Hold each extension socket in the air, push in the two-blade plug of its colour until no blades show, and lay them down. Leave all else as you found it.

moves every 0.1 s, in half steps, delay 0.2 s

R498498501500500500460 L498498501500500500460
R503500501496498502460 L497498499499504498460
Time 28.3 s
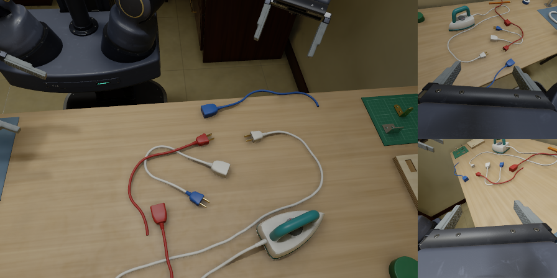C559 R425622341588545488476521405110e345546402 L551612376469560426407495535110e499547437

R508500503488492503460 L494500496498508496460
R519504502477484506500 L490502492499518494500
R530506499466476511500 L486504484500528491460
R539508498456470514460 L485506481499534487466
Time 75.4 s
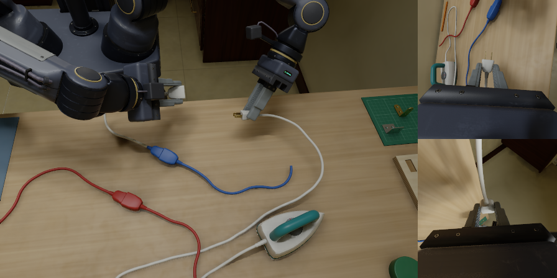C559 R496633360564555554491436576029e388578355 L533634346456565437487564576023e509553426

R505484496536506501500 L479484507464508499500
R505484496536506501500 L480482509465508496500
R505484496536506501500 L480482509465508496500
R505482496536506501500 L479482507463508497500
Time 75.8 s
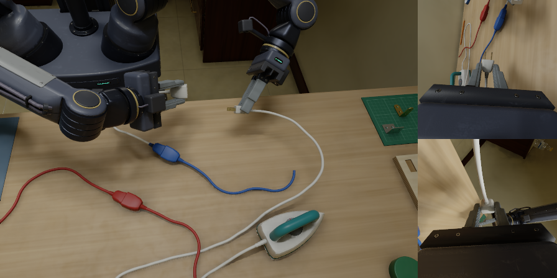C559 R497630359566540563495418557029e388585351 L529631347454547425492582557023e509552429

R506482495536506501500 L479482507462508498500
R506484495535506499500 L482482508463508497500
R506484493535506499500 L480482509463508497500
R504484494536506501500 L480480509463508497500
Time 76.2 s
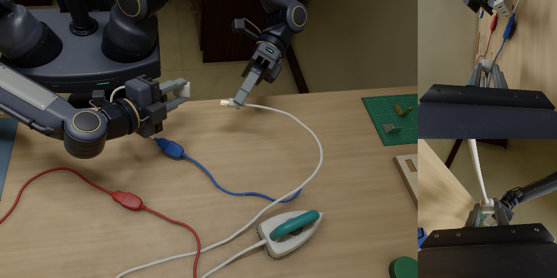C559 R499627357569523569497406534029e389592348 L525627348450527418496594533023e512554429

R503484492536506501500 L481480511463508497500
R506484493531506501500 L479484512469506499500e523518503
R510486493527504501500 L478486510473506499500
R514490496518504501500 L477490508481504498500
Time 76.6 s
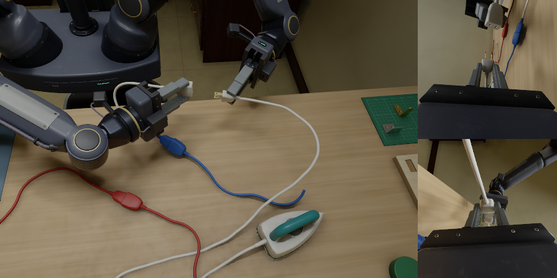C559 R500624355572506569499400509029e389598346 L522624350446507416499600509023e516557429

R514496498509502500500 L477494506490502498500
R513496499 L483496506496502500500
R509498500502500499500 L488498503
R503498503
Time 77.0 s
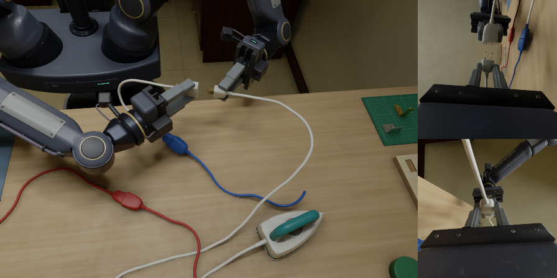C559 R503623354573500568500400500029e392601346 L518622352444499417500600499023e517558430

hold
hold
hold
hold
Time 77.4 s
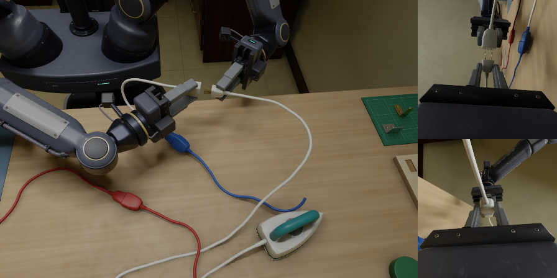C559 R504623354573499568499400499029e392602346 L517623352444499417500600499023e517558430

L492496501
L489496501497500499500
L487496501
L488498503
L489498505
L492498506
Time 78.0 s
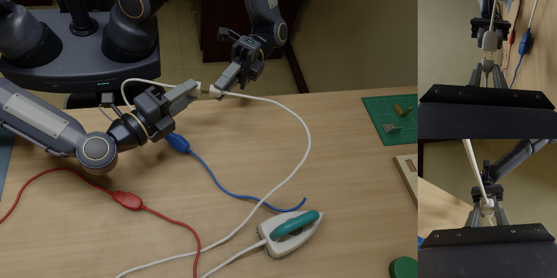C559 R504623354573499568500400500029e392602346 L515622351444499417500600498023e516557430

L494498505
hold
hold
hold
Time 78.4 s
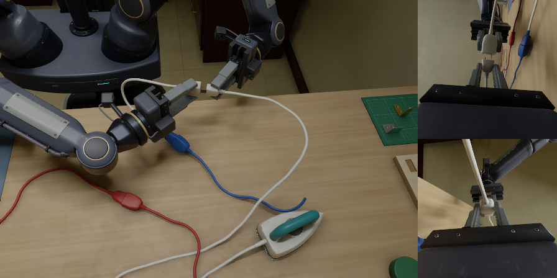C559 R504622354573499569499400499029e392602346 L514622352444499417500600498023e516557430

L490498502
L484498503
R498498501 L479498503
L477498502
R504498500500504500500 L478498501
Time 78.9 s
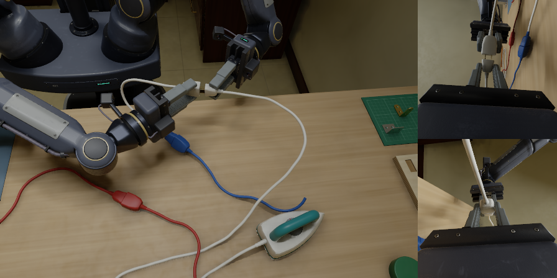C559 R503623354573499569499400499029e392602346 L512623352445499417500600498023e515556430

R511498499 L478496501498506501500
R515496500500506500500 L476496500
R518498501 L472498502500508500500
R516496501 L472496502500508500500
